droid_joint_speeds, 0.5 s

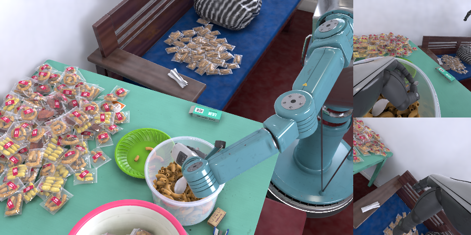R joints 111 8 -77 88 61 -96 75, 567 25 281, 0 0 -100, 100 0 0, 96, tips 15 -12 123, 21 106 124, 4 106 125. L joints 67 86 -75 41 155 -91 -45, 369 596 132, -18 -70 -69, -98 16 10, 0, tips 17 -36 107, 19 -55 108, 7 -45 64. Torso joints 208. Camera 160 1269 1085, 25 -61 -75, -93 -38 1

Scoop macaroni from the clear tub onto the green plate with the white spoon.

[0.00, 0.00, 0.00, 0.00, 0.00, 0.00, 0.00, 0.00, 0.000, 0.000, 0.000, 0.000, 0.000, 0.000, 0.000, 0.000, 0.000, -0.07, 0.35, -0.01, 0.75, -0.26, 0.78, -0.07, 1.00, 0.002, -0.002, -0.002, 0.000, 0.000, 0.000, 0.000, 0.000, -0.002, 0.000]
